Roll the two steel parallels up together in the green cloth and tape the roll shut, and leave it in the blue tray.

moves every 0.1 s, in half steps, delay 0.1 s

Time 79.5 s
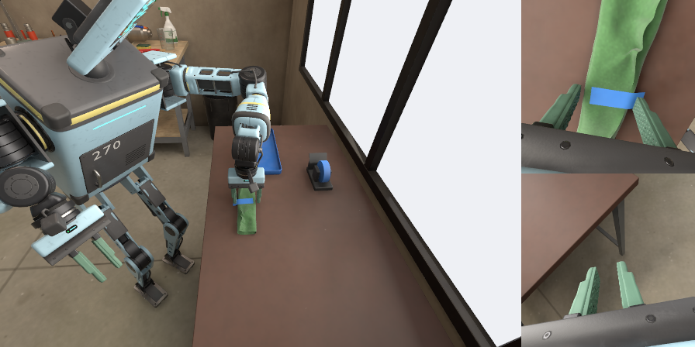C541 R429621310553579468448500415024e334579287 L493657392500600500400500495069e497583467

L500510498e499500494
L498504498500500500460e500500496
L496502500500500500460e500500500
L498500500500500500460
L500500500500500500490
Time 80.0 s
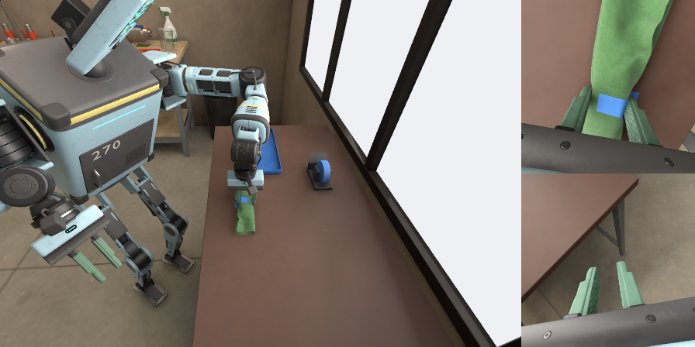C541 R429621310553579468448500415024e334579287 L492658392500600500400500496042e497583466

L500500500500500500490
L500500502500500500490
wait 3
L500476500
L504450501
L525432503
L547428508
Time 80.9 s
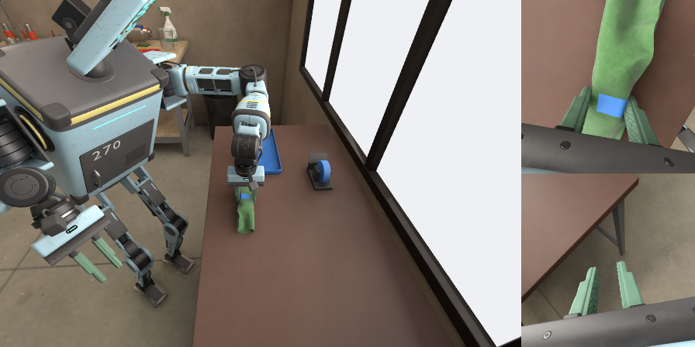C541 R429621310553579468448500415024e334579287 L494650392500600500400500496042e497580468

L567446524e499474528
L576466541e500480536
L564484565
L547492585
L532492597
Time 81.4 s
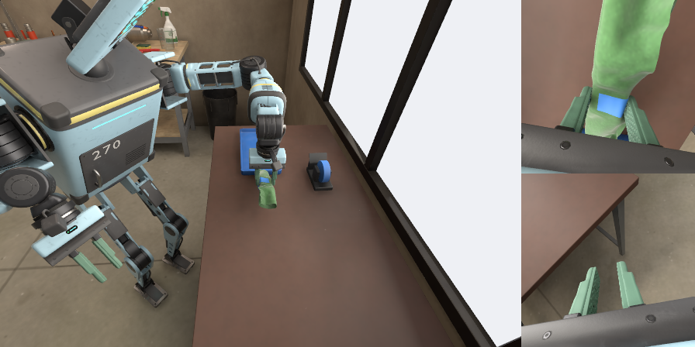C541 R429621310553579468448500415024e334578287 L511643406500600500400500496042e497577481

L523494600e489500592
L521496602502498500500e483498593
L518496598e480500583
L514496599e474504586
L509496602e468502587
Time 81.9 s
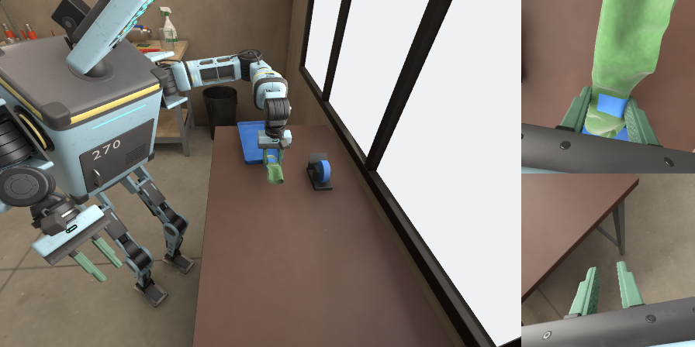C541 R429621310553579468448500415024e334578287 L516642433500600500400500495042e492578505

L496498601
L486494600
L472496598
L463494593
L460494580
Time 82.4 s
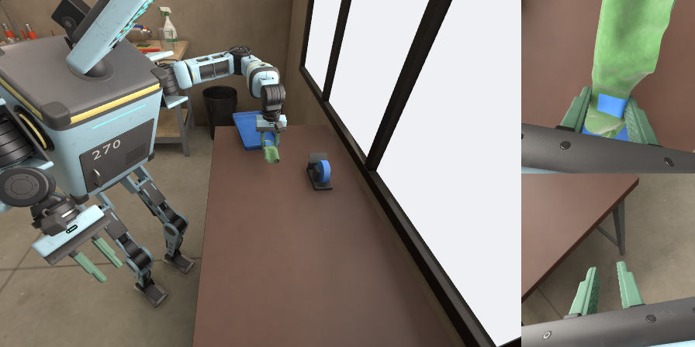C541 R429621310553579468448500415024e334578287 L511642459501600500400501495042e479581529

L462494565
L476496535
L491498511
hold
hold
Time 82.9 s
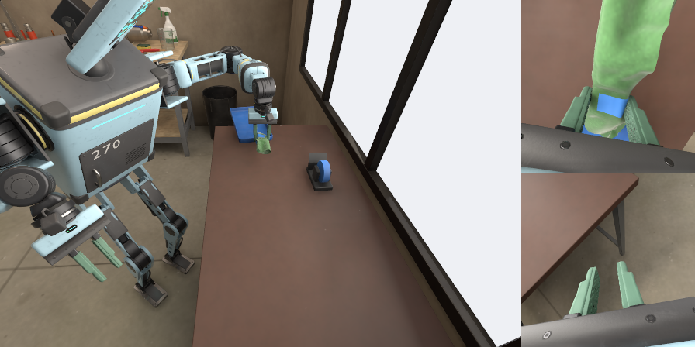C541 R429621310553579468448500415024e334578287 L506642467500600500400500495042e472583537

hold
R529500519500490500516
R561502537500482500500
R583504548500478500500e590478495
R589502551500478500500
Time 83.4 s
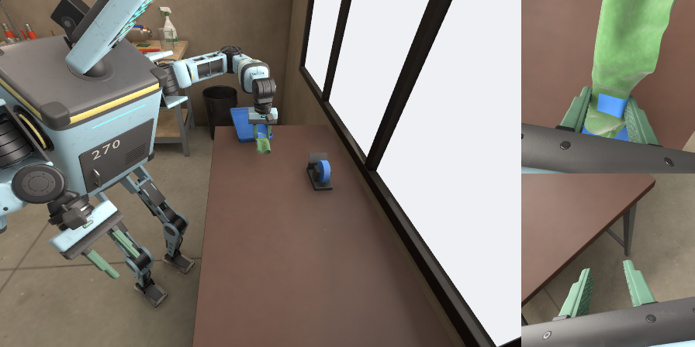C541 R440622317556579474457500410040e347576286 L506642467500600500400500495042e472583537

R589502553500478500500
R590502555502478500500
R590502555502478500500
R588504560500476498500e590490523
R583506566500476498500
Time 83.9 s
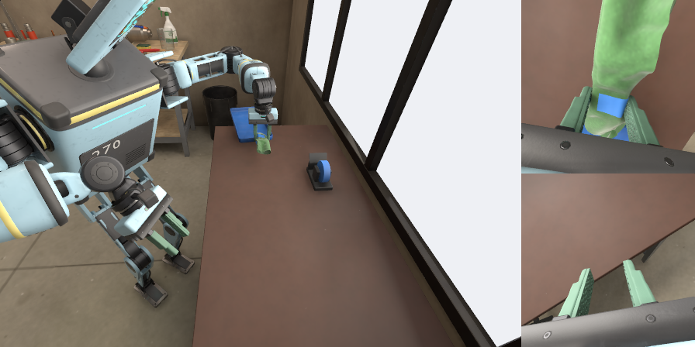C541 R464622332560579486477500403040e373573290 L506642467500600500400500495042e472583537

R574510575500478498500
R563516585500478500500
R552516590500478500500
R536518596500478498500e567504538
R525522602502476498500e561506539
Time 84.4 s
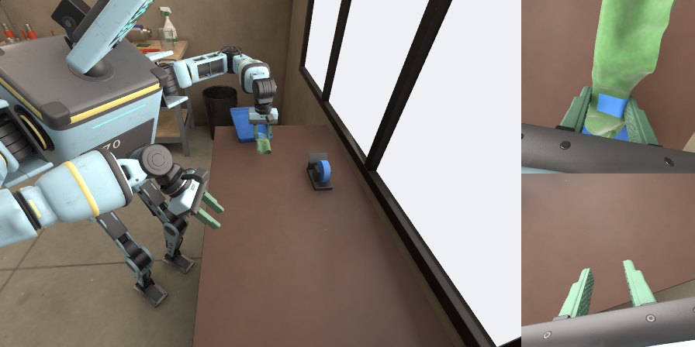C541 R480626355561579498497500400040e394574300 L506642467500600500400500495042e472583537

R517524603500476500500
R511524603500478500500
R509524604500478500500
R509524604502478500500
R509526604502478500500
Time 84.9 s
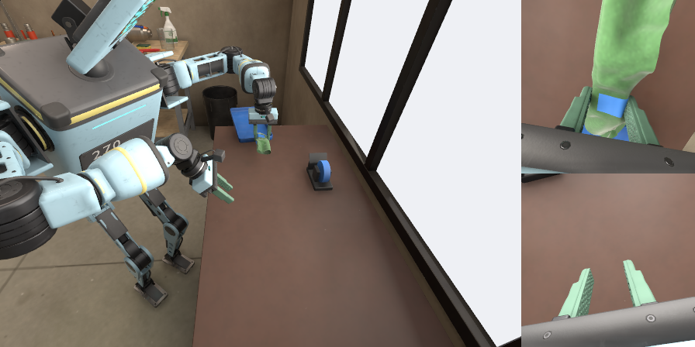C541 R483633383560579511518500402040e410578312 L506642467500600500400500495042e472583537

R509528604500478498500
R507530602500478498500
R502534600500478500500
R502540598500476500500e540522566
R500542595502476500500
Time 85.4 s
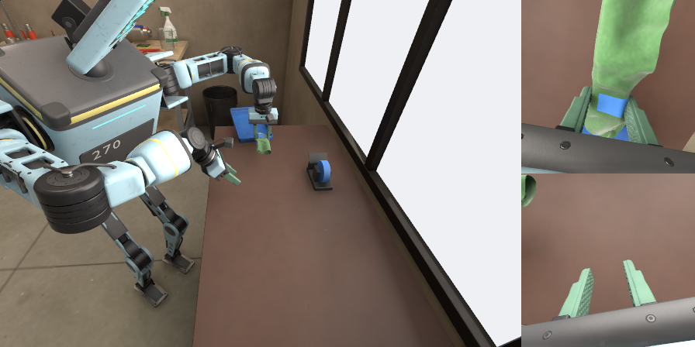C541 R485642410557579523538500408040e423584329 L506642467500600500400500495042e472583537

R497540577502478500500
R495534559500480500500
R496518531500488500500
R497506510
hold
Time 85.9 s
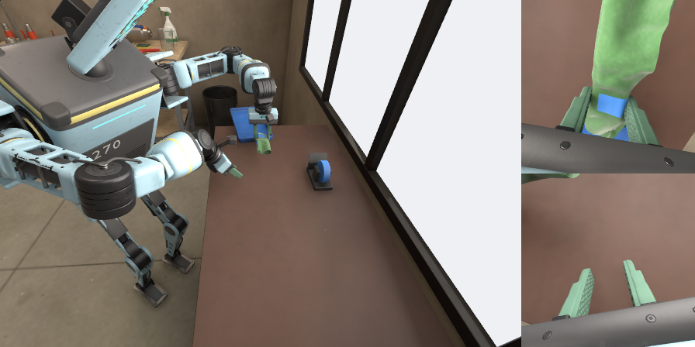C541 R485649423553579531551500414040e426588337 L506642467500600500400500495042e472583537

hold
hold
R499498504500512496492
R497496506501524494500
R495496509501530494500
R497496506501532494500
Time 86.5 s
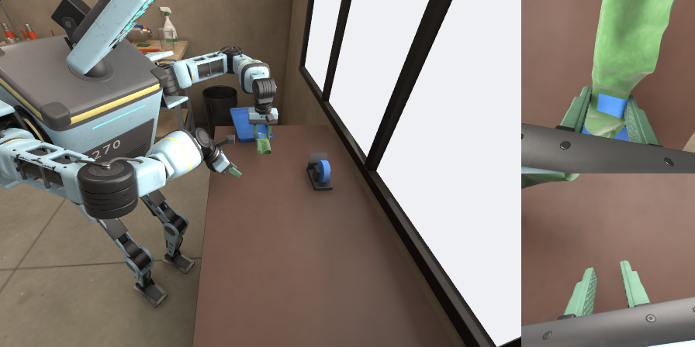C541 R484649424558577525540499409032e427590340 L506642467500600500400500495042e472583537

R497496506501532492500
R497494504501532492500
R495494505501530494500
R495496507501532494500
R497498504501532494500
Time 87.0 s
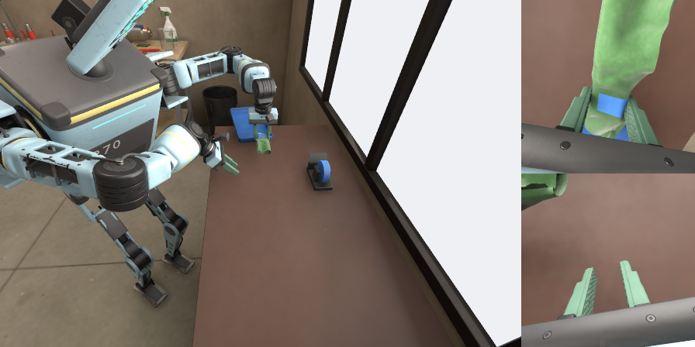C541 R483648425567573508512499401032e430593349 L506642467500600500400500495042e472583537

R496498502501528494500
R498498500500518496500
hold
hold
hold
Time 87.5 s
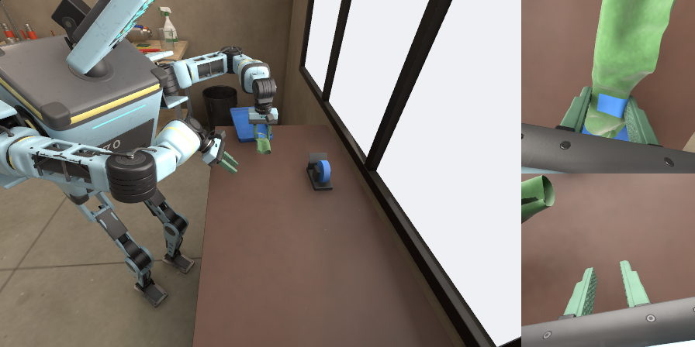C541 R483647426570571496495500400032e431594354 L506642467500600500400500495042e472583537

Re498512496
Re496532497
Re491548495
Re489554495
Re490542499
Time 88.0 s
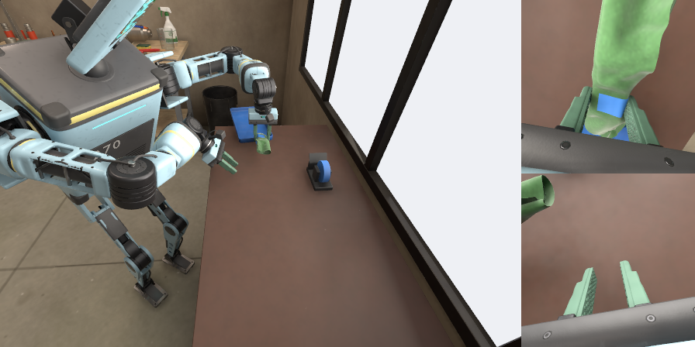C541 R483647426570571496495500400032e429603353 L506642467500600500400500495042e472583537

hold
R500498500
hold
hold
hold
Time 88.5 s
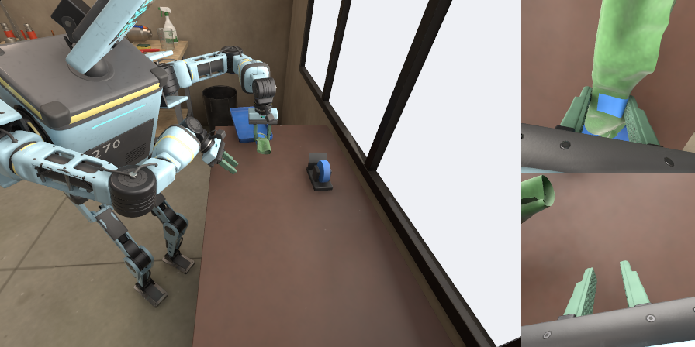C541 R483647426570571496495500400032e429605353 L506642467500600500400500495042e472583537

L500496496 B500501501
L501496488 B499502503
L500496480500502500500 B499504505
L499496472500504500500 B498506508
L500496466500504500500 B498508509
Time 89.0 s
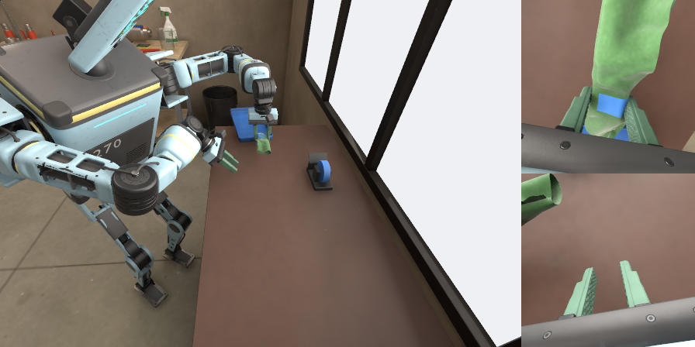C541 R483647429570571497497500400032e430605355 L506642467500600500400500495042e474582537

L501496460500504500500 B497510511
L500496454500504500500 B497511512
L500496450500506500500e533482460 B496512514
L499496444500506500500 B496513515
L501494439500506500500 B495514517
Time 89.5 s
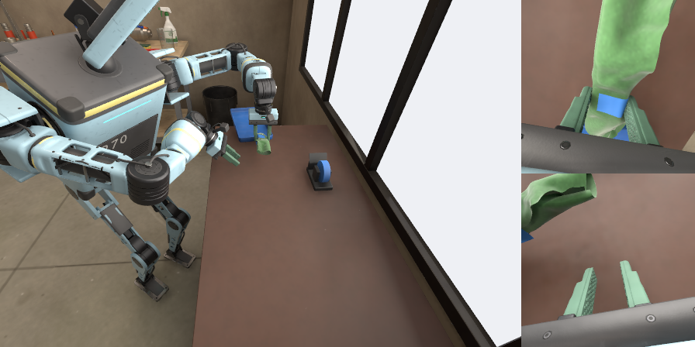C541 R485647441570571501501500400032e435606364 L506642467500600500400500495042e479579538

L500496436500508500500 B495515518
L500496436500508498500 B495515518
L498496434500508498500 B496515518
L499496430500508500500 B495516518
L500496432500506500500e531486440 B495516518
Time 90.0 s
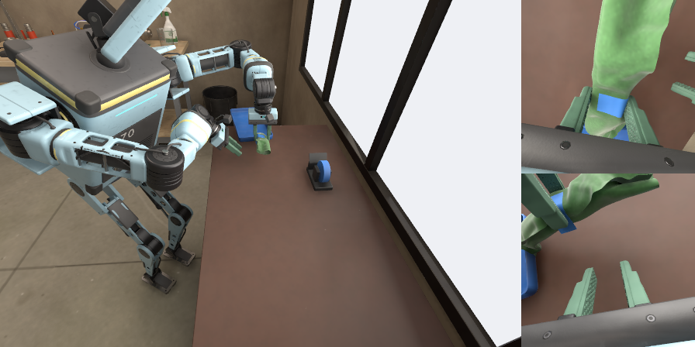C541 R486647457570571505508500400032e441605377 L506642467500600500400500495042e483578540

L500496436500506500500 B495515518
L498496436500508500500 B496515518
L498496436500508500500 B496514517
L501496441500506500500 B496514516
L500496448500506500500 B496513514
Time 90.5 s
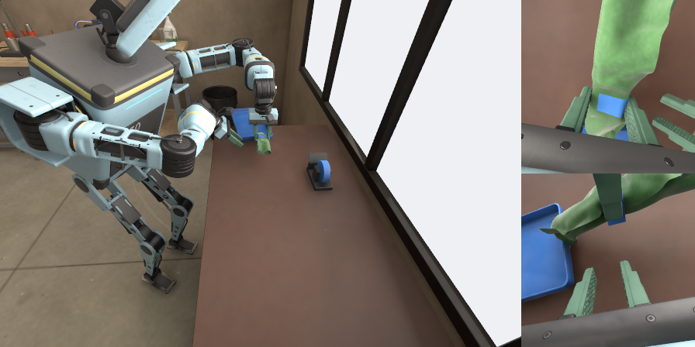C541 R486647472570571510515500401032e446605390 L506642467500600500400500495042e485576540

L498496452 B496511513
L499496458500504500500 B497509512
L500496464500504500500e510492467 B497508510
L501496472500504500500 B498507508
L500496480 B498506506
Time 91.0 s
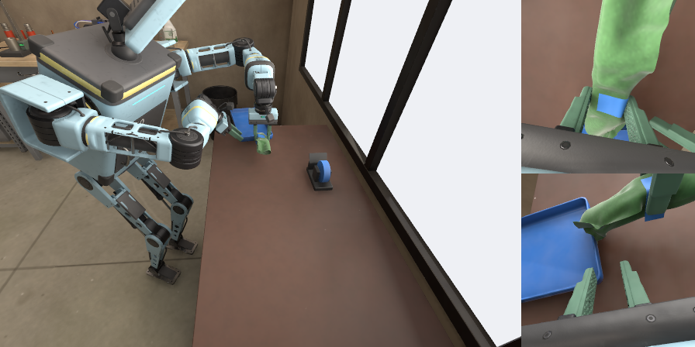C541 R485647482569571513519499402032e449606399 L506642467500600500400500495042e485576541

L500494486 B499504504
L499496492
L500496496
hold
hold
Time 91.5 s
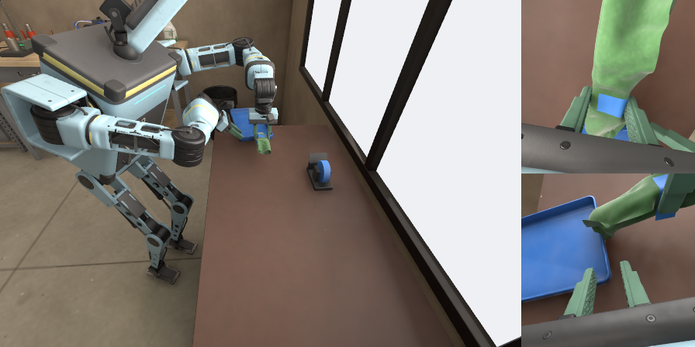C541 R485647484569571513519500402032e450606400 L506642467500600500400500494042e485576541

hold
hold
hold
R512512502
R525526505
R529532506
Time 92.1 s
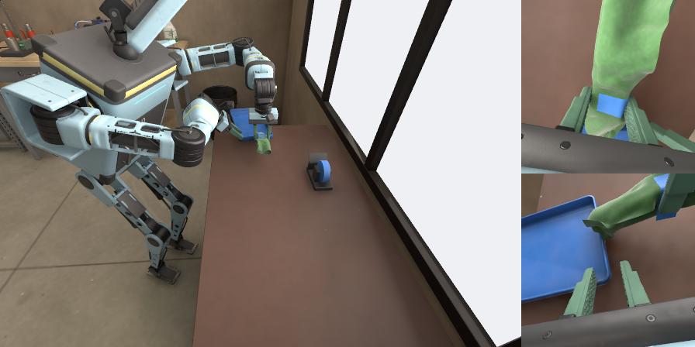C541 R487649485569571513519500402032e450606401 L506642467500600500400500494042e485576541

R527528505
R514516502
hold
hold
R500500500500500500468
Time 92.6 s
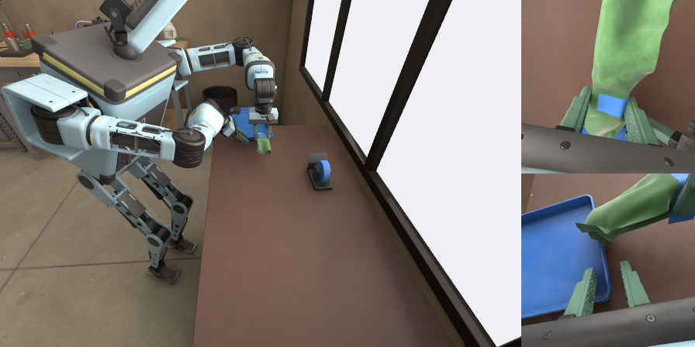C541 R491654485569571513519500402032e449608402 L506642467500600500400500494042e485576541

hold
hold
hold
hold
hold
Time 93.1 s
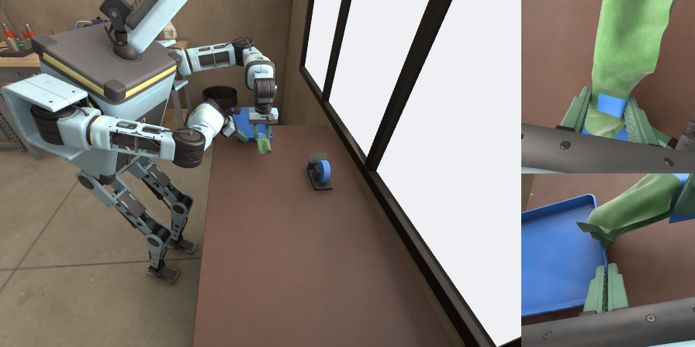C541 R491654485569571513519499402003e449608402 L506642467500600500400500494042e485576541

hold
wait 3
R500496500
hold
hold
R498498500
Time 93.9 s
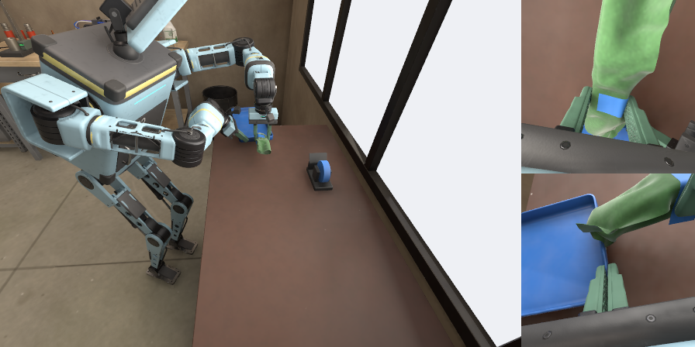C541 R491654485569571513520499402003e449608402 L506642467500600500400500494042e485576541

hold
L500494498502500500500
L499478492510500501500
L498460486518500502500
L499448488522500501500
L500446496522500499500
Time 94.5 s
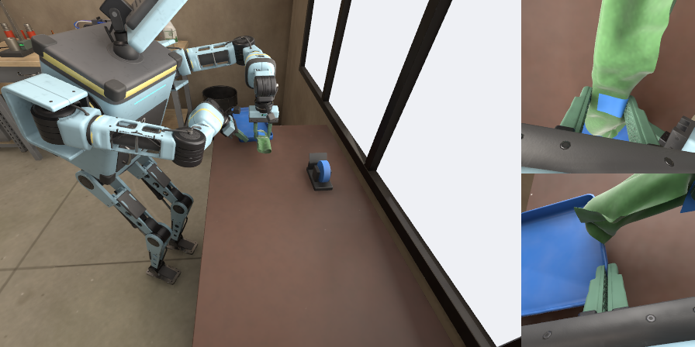C541 R491654485569571513519499402003e449608402 L506635465499599511400499494042e486572533

L500444504522500499500
R500500498 L499450508520500502500
R502500480502502500500 L499468504514500500500
R503500457502504500500
R505498439502504500500 L500496500502500500500
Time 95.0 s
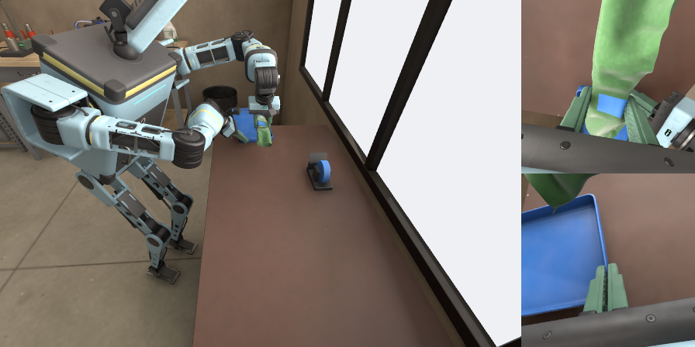C541 R492654481569571512518499402003e449607398 L506626466499597524400500494042e486566527

R506500431502504500500
R505500427502506500500
R505500427500506500500e490504435
R507500427500506500500
R507502427500506500500
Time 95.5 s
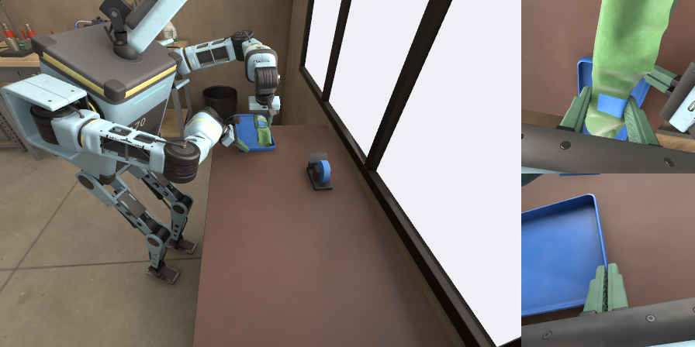C541 R493654462570571509514499401003e448607381 L506626466499597524400500494042e486566527

R505500425500506500500
R505500425500506500500
R507500425500506500500
R507500427500506500500
R505500427
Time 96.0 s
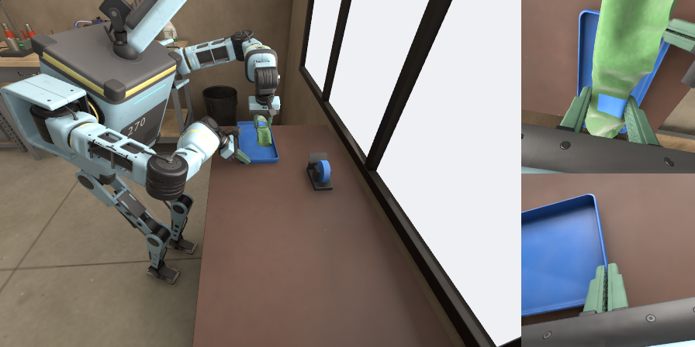C541 R495654442570571506509500400003e443605363 L506626466499597524400500494042e486566527

R504500431500504500500
R503500441500506500500
R504500455500506500519
R503500475500504500500
hold
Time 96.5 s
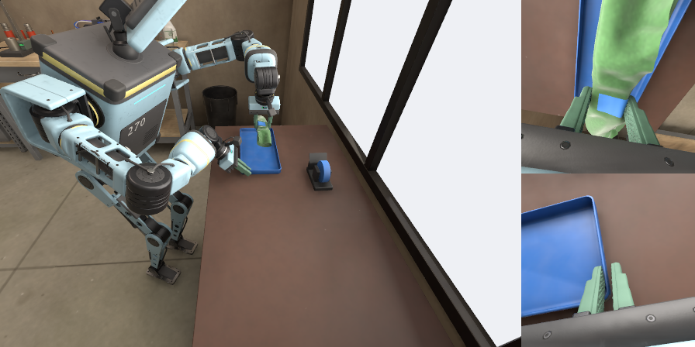C541 R496654428570571504505500400022e437604353 L506626466499597524400500494042e486566527

hold
hold
hold
R480482498
R462462499 L500500500
R452452504498494502500 L502512504
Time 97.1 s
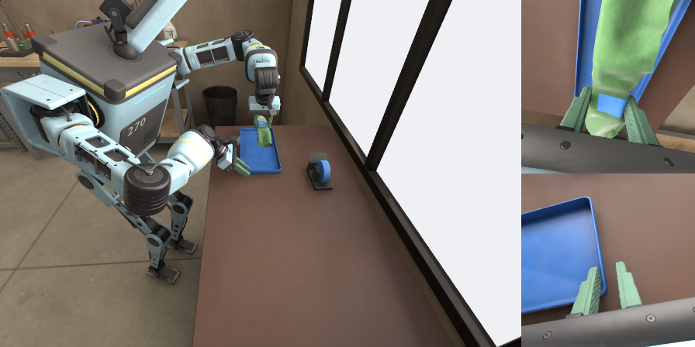C541 R492650428570571503505500400022e437602351 L506627466499597524400500494042e486566527

R453456514499488506500 L507528509e500508504
R464470535499484510500 L511540511e503516506
R477484555499482512500 L511542511e503518508
R486492566498478512500 L511542511e503518506
R491498558497480510500 L511542511
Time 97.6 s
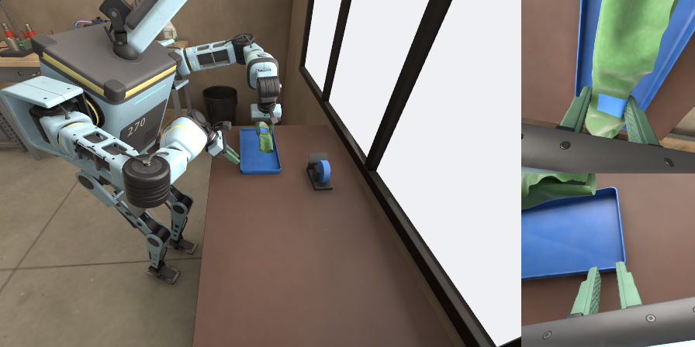C541 R484643438563577513520499402022e440597355 L509637469499597524400500494042e487571528

R494500535501488506500 L511538511
L511532509
R498500502500498502500 L504518503
hold
L500496500
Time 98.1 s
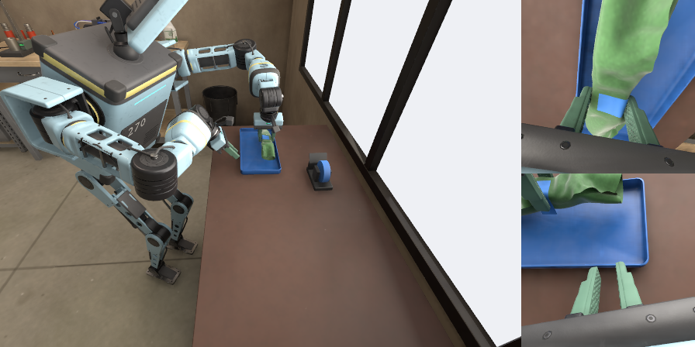C541 R483643443559579516526500403022e442596358 L511645470499597524400500494042e488575529

hold
hold
R500500498 L498510496506500501500
L497526490512500501500
L496534486
L496530486504500500500
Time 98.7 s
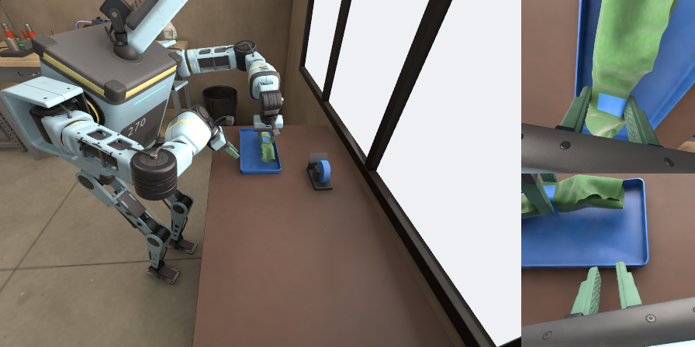C541 R483643443559579516526500403022e442596358 L511649469498596529400500494042e489578524

L497522488
L495518491
L487514494e501502490
L479512495e500500498
L473510497e500502502
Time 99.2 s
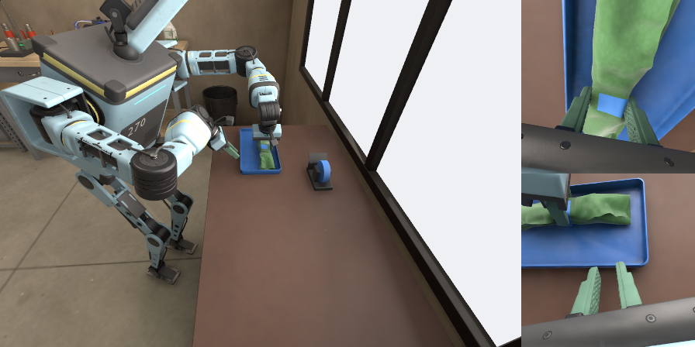C541 R483643443559579516526500403022e442596358 L509655467499596530400500494042e489580522

L472510499e500506504
L474504499e500502502
L476504499e500500502
L484504500e500500502
Le500500500
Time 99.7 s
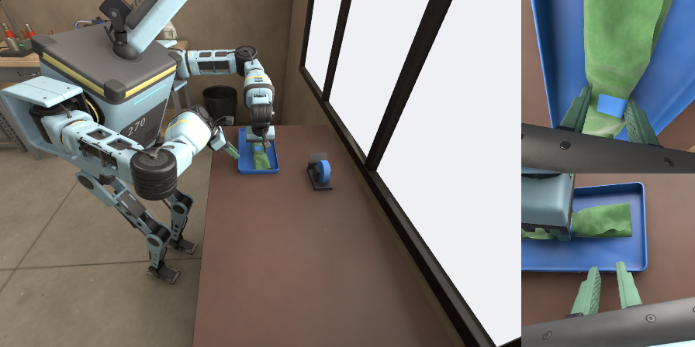C541 R483643443559579516526500403022e442596358 L502656466499596529400500495042e489580523

hold
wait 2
L500504500
L500508500
hold
L500504500
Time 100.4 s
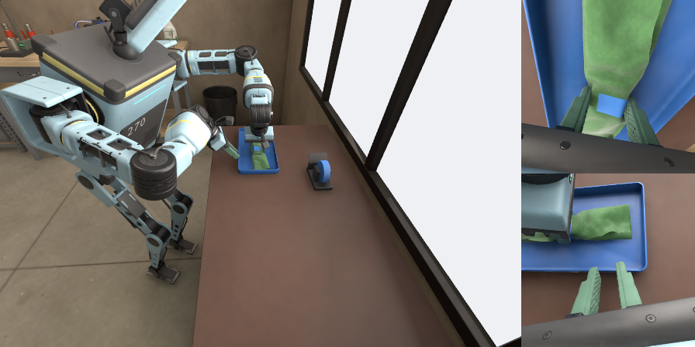C541 R483643443559579516526500403022e442596358 L502656466498596529400500494042e489580522

L500500500
L500500500500500500524
L500498500
hold
hold
hold
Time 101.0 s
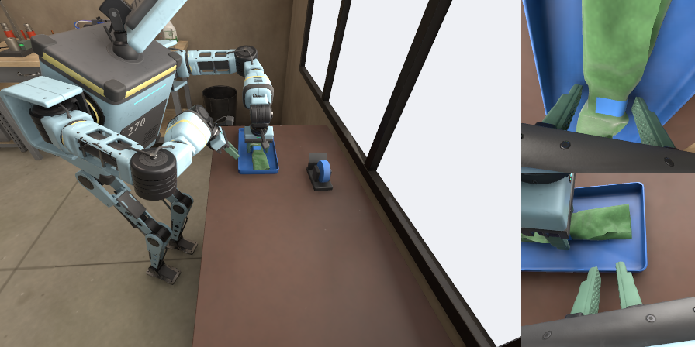C541 R483643443559579516526500403022e442596358 L502656466498596529400500494066e489580522

hold
R492490485 L498470502
R482480468 L497440504498500500500
R474472457 L493418507490500499500
R472470451 L487412512482500498500e487456558
R472470449 L482408518476500499500e481456575
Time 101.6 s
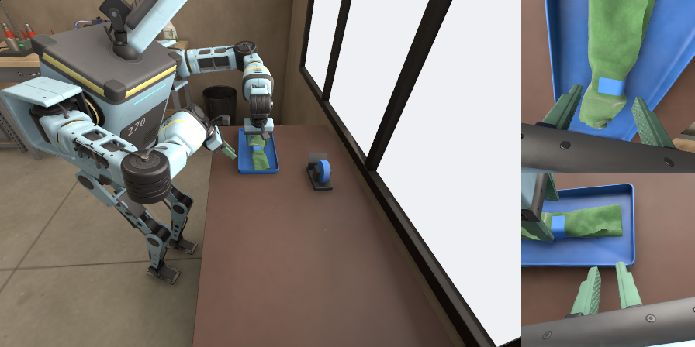C541 R479639436560579516526500403022e437592349 L501643467499597525400500495066e487572530

R472472451 L477414523474500499500e474466580
R477474459 L476424521472500499500e472476582
R482482470 L480442519474500499500e474488568
R492488483 L489466511484500500500
hold
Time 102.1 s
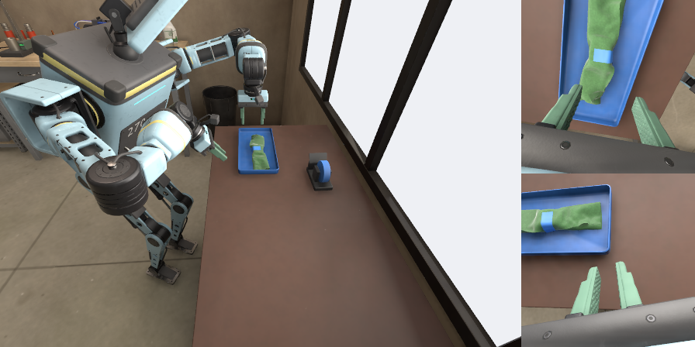C541 R472632425560579516526500403022e430588340 L495623473501600501400501495066e481566549

hold
hold
L500500500
hold
hold
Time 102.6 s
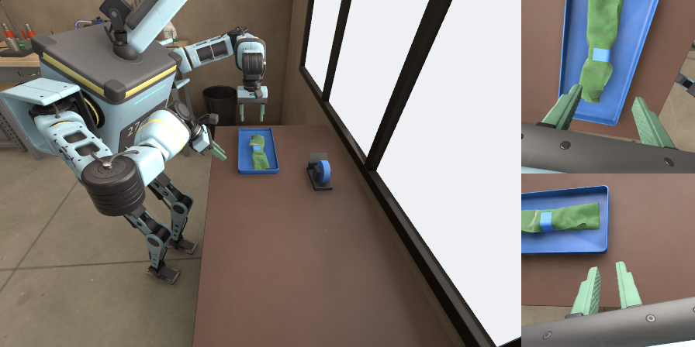C541 R472632425559579516526500403022e430588340 L495623473500600500400500495066e481567549

hold
hold
hold
hold
hold
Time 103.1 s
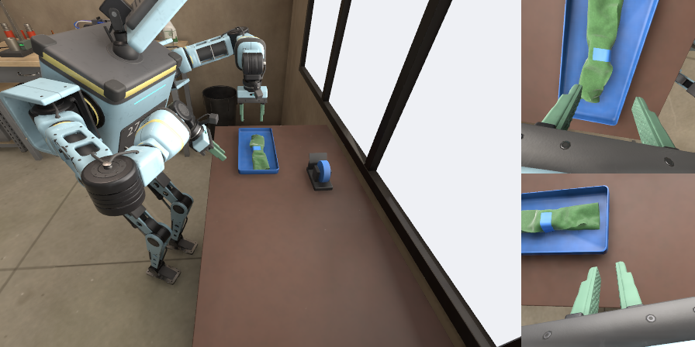C541 R472632425559579516526500403022e430588340 L495623473500600500400500495066e481567549

done
